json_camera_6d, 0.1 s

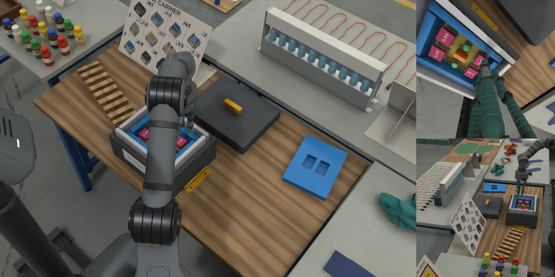R -84 -34 1458, -1 58 82, 76 -53 39, 26. Base. Camera 1345, 2 -59 -81
{"arm": {"position": [-0.084, -0.034, 1.458], "rotation": [-0.655, -0.622, 0.429, 0.756, -0.528, 0.387], "gripper": 0.026}, "base": [0.000, 0.000, 0.000]}

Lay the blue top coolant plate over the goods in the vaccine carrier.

{"arm": {"position": [-0.032, -0.024, 1.452], "rotation": [-0.566, -0.677, 0.470, 0.824, -0.456, 0.336], "gripper": 0.039}, "base": [0.000, 0.000, 0.000]}
